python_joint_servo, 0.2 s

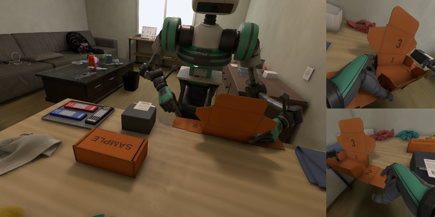R joints -6 31 -12 133 44 -54 33, 388 -59 38, -6 67 -74, 99 14 5, 42, tips 15 7 124, 15 86 126, 6 43 74, -10 40 66, -21 39 60. L joints -3 24 20 103 90 -72 -4, 435 248 23, -7 -86 -50, -99 10 -4, 83, tips 18 14 122, 16 -124 114, 6 -44 74, -10 -40 66, -20 -39 59. Torso joints 212. Base. Camera 1093 17 412, -86 -19 -46, -26 96 8
right.servo_j([-0.111, 0.541, -0.217, 2.325, 0.777, -0.947, 0.581])
right.gripper.move(0.042)
right.move_thumb(0.015, 0.007, 0.124)
right.move_index(0.015, 0.086, 0.126)
right.move_middle(0.006, 0.043, 0.074)
right.move_ring(-0.010, 0.040, 0.066)
right.move_little(-0.021, 0.039, 0.060)
left.servo_j([-0.048, 0.417, 0.352, 1.792, 1.571, -1.255, -0.072])
left.gripper.move(0.083)
left.move_thumb(0.018, 0.014, 0.122)
left.move_index(0.016, -0.124, 0.114)
left.move_middle(0.006, -0.044, 0.074)
left.move_ring(-0.010, -0.040, 0.066)
left.move_little(-0.020, -0.039, 0.059)
torso.move(0.212)
base.move(0.000, 0.000, 0.000)

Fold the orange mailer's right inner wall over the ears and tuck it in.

right.servo_j([-0.105, 0.539, -0.219, 2.322, 0.776, -0.950, 0.582])
right.move_thumb(0.015, 0.008, 0.124)
right.move_ring(-0.010, 0.040, 0.065)
right.move_little(-0.021, 0.039, 0.059)
left.servo_j([-0.043, 0.404, 0.343, 1.759, 1.582, -1.259, -0.071])
left.gripper.move(0.068)
left.move_thumb(0.019, 0.009, 0.125)
left.move_index(0.017, -0.121, 0.116)
left.move_middle(0.006, -0.043, 0.075)
left.move_little(-0.022, -0.038, 0.059)
